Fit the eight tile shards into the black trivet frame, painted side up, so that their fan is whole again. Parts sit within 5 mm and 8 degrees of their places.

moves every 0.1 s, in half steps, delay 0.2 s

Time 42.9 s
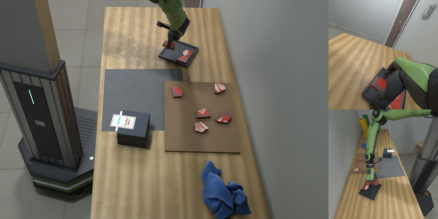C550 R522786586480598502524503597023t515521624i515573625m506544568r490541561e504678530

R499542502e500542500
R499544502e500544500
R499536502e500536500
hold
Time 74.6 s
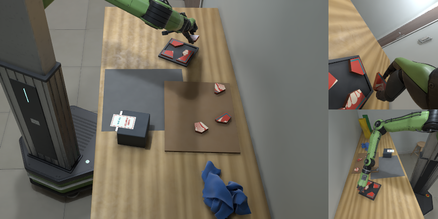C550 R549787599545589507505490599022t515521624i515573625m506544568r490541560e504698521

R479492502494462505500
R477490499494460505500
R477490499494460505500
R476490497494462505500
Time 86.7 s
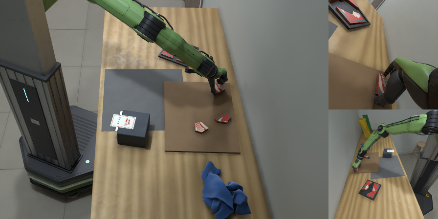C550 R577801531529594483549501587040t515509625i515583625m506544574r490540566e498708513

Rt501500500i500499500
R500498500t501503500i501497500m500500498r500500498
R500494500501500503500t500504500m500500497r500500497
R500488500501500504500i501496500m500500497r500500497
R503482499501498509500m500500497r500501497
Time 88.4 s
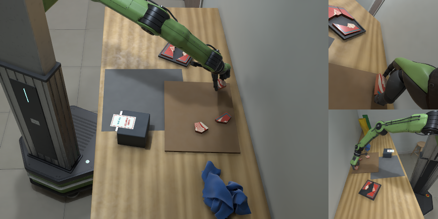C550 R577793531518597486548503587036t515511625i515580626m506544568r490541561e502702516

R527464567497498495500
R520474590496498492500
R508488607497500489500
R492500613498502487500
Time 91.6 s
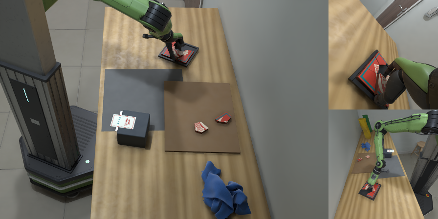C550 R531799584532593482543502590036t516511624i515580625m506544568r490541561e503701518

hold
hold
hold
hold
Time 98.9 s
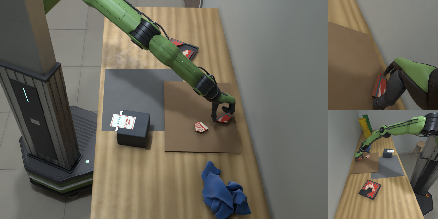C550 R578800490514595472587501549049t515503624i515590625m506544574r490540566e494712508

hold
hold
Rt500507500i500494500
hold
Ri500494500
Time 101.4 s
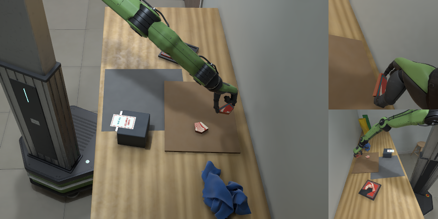C550 R577785490516594471587500549042t515508624i515586625m506544568r490541561e494697508

hold
R495496503501498504500
R491492503501494509500
R488490505503492511500
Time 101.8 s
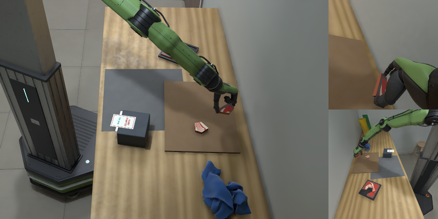C550 R578785490516594471587500549042t515508624i515586625m506544568r490541561e494697508

R486488506502490513500
R488490505501492511500
R491492503501494509500
R495496503
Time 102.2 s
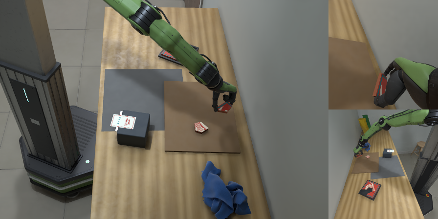C550 R575784490511596473584505554042t515508624i515586625m506544568r490541561e495695508

R497498501
hold
hold
B500500502
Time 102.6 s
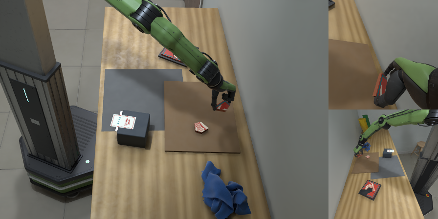C550 R574783491508596474582508556042t515508624i515586625m506544568r490541561e495693508

B500500511
B500500528
R501498504 B500500545
R502498507 B500500551
B500500543
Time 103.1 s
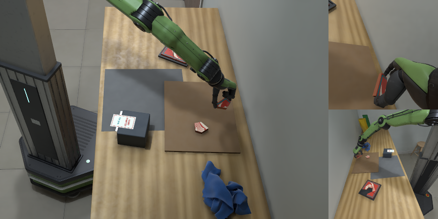C550 R575783494508596474581508558042t515508624i515586625m506544568r490541561e497693512

B500500525
hold
R499500491
hold
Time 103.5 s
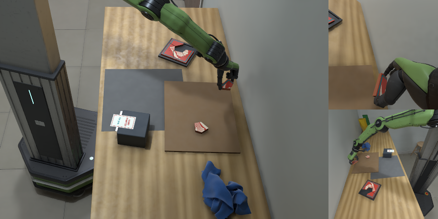C550 R582783522512596475573509568042t515508624i515586625m506544568r490541561e501693526

hold
hold
R499496502t499505500
R498488499e500488500
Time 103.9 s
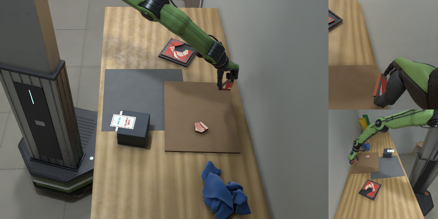C550 R581783520512596476573508568042t515508624i515586625m506544568r490541561e501693525

R499472497e500472500
R498460499e500462500
R497462501e500464500
R497478501e500478500
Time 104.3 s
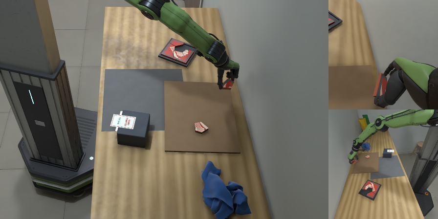C550 R581781520512596476573508568042t514508624i515586625m506544568r490541561e501691525

hold
hold
hold
hold
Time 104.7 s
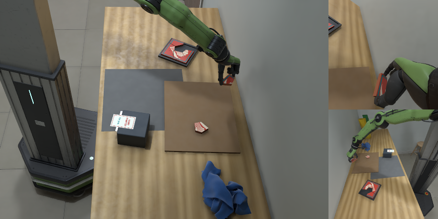C550 R581775520512596476573508568042t514508624i515586625m506544568r490541561e501686525

R499498502
R496508511501502498500
R495518522499506497500
R492528533499510496500
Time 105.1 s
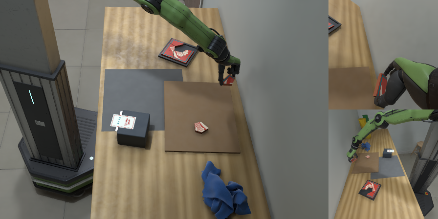C550 R581775520512596476573508568042t514508624i515586625m506544568r490541561e501686525

R490532545500512494500
R489534555501516490500
R489530563500518485500
R488524565501520484500
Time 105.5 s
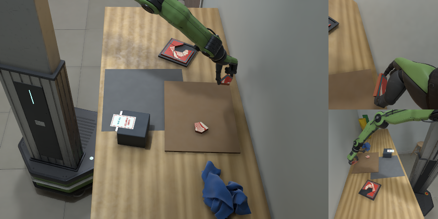C550 R580781527513596475577506563042t514508624i515586625m506544568r490541561e501685526

R487516567503520482500
R486510567503520482500t501505500
R484506564504520480500
R482502564504520480500
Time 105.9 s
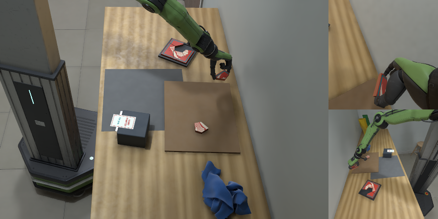C550 R578786540520594473586497552042t514508624i515586625m506544568r490541561e502686527

R480498565504522480500
R475496566503524482500
R473496567505526485500
R470494568504528487500
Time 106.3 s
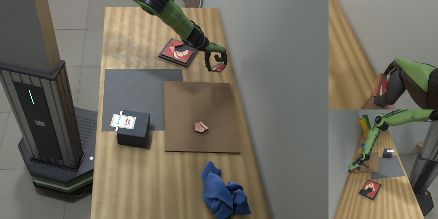C550 R575786553528592472591484538042t515508624i515586625m506544568r490541561e501690528

R466494569503532490500
R463496570504536495500
R461494572504536499500
R462494570503536505500
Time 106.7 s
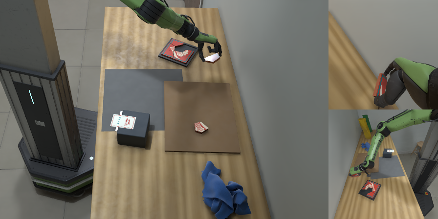C550 R569786567531590469595474519042t515508624i515586625m506544568r490541561e497701530

R461496565501538509500
R463500560503538511500
R464502556504536514500
R466506550504534514500
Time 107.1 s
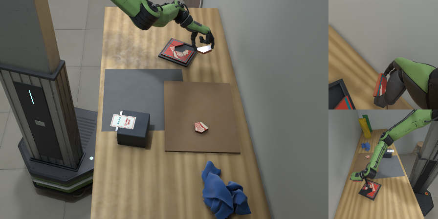C550 R562785580522591464597475496042t515508624i515586625m506544568r490541561e492716542

R465514546505534516500
R467524540505534516500
R468530534505532516500
R473532527504528514500
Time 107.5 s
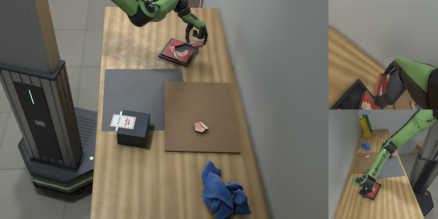C550 R553787592501593464593486467042t515508624i515586625m506544568r490541561e489723557

R477528520503522511500
R483522514502516507500
R489514509503510505500
R494506506
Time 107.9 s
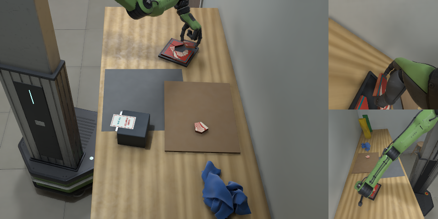C550 R546793598485594468586497449042t515508624i515586625m506544568r490541561e486726571

hold
R500500500500500500500
hold
hold
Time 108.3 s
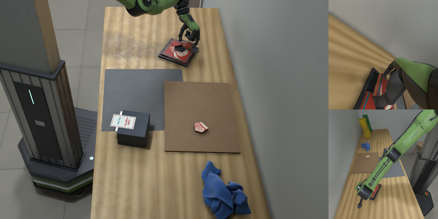C550 R544795600481593470583499445042t515508624i515586625m506544568r490541561e486726575

R510496503502500501500
R517496505
R517500505504500499500
R511506504
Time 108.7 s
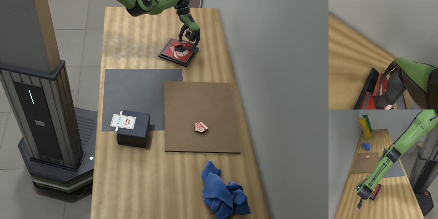C550 R545795600481594470583499445042t515508624i515586625m506544568r490541561e486726575

hold
hold
hold
R498506499
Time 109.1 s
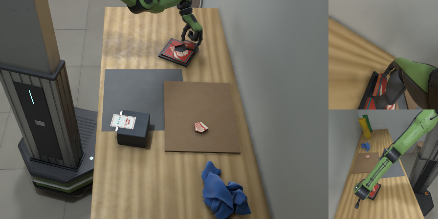C550 R548796601481594472583501445042t515508624i515586625m506544568r490541561e487724577

R501512498503500499500
R500514500
R500510500502500501500
R498508499
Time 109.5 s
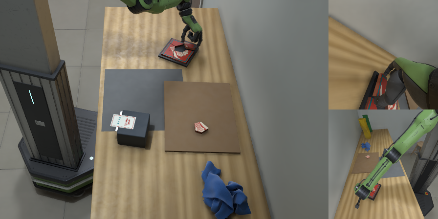C550 R548797600481595473583501445042t515508624i515586625m506544568r490541561e487725577

R500504500
R500502500
hold
hold
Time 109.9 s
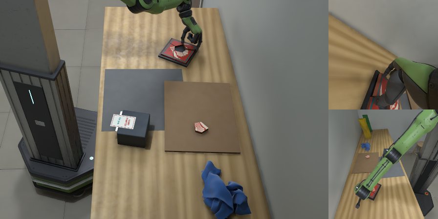C550 R548799600481595474583502445042t515508624i515586625m506544568r490541561e486725578

Rt500503500i500497500
Rt500501500i500500501
Rt500498500i500502500
Rt500497500i500502500
Rt500497500i500502499
Ri500502500
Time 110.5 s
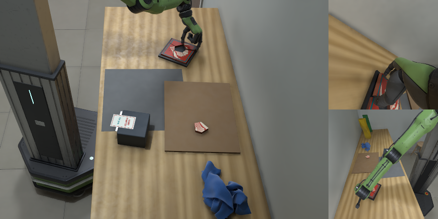C550 R548799600481595474583502445043t515507624i515587626m506544568r490541561e486725578

R500498500i500501500m500500503r500499503
R499492502499500502500m500500504r500499504
R499486502497500501500i500499500m500500504
R499478502496500501500m500500503r500500502
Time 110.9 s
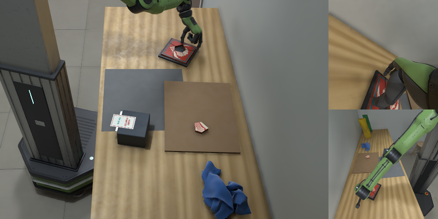C550 R548799600481595474583502445047t515505624i515589625m506544568r490541561e486725578

R500472500495500503500r500500502
R500468500495500503500
R499474502496500501500
hold
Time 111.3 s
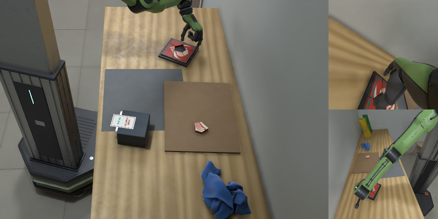C550 R548795600480594471583501445047t515505624i515589625m506543574r490540565e487724578

hold
hold
hold
B500500498
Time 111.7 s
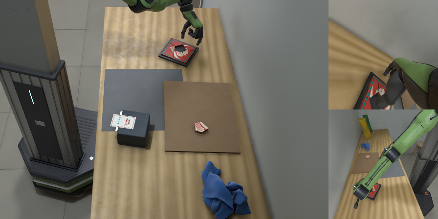C550 R548792601479593469583500445047t515505624i515589625m506543574r490540566e488723577

B500500490
B500500477
R501500496 B500500463
B500500452
B500500443
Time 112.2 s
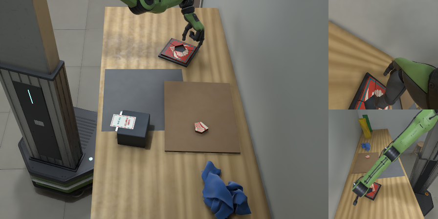C550 R549791594478593470581500441047t515504624i515589625m506543574r490540566e488723574

B500500435
B500500427
R501500498 B500500422
B500500419
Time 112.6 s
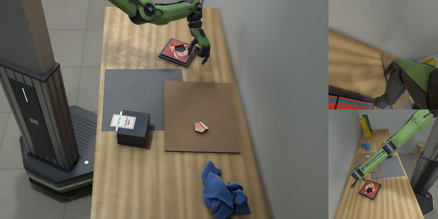C550 R554792565473593474570500429047t515504624i515589625m506543574r490540566e490723557

B500500418
B500500419
R497498501 B500500421
B500500426
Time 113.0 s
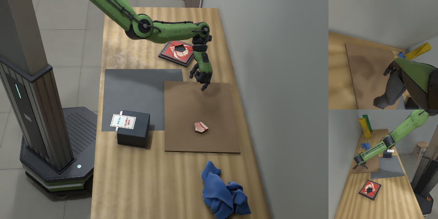C550 R552792530469593480554500416047t515504624i515589625m506543574r490540566e487723533

B500500433
B500500441
B500500450
R499498502 B500500462
